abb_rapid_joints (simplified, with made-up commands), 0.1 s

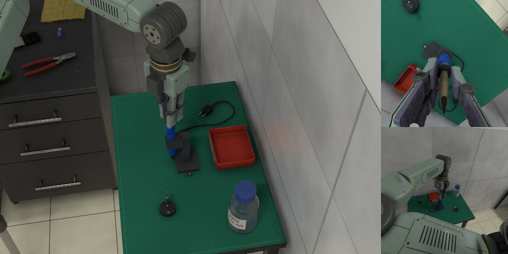R joints -78 108 83 118 71 87 -86, 624 115 176, 0 0 -100, -70 71 0, 18. Torso joints 510. Camera 619 -687 1020, 4 67 -74, 100 -8 -2
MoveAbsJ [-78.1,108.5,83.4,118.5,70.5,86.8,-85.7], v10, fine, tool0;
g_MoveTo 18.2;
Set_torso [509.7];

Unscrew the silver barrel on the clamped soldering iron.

MoveAbsJ [-78.2,109.1,83.6,118.4,70.1,86.4,-113.5], v30, fine, tool0;
g_MoveTo 8.4;
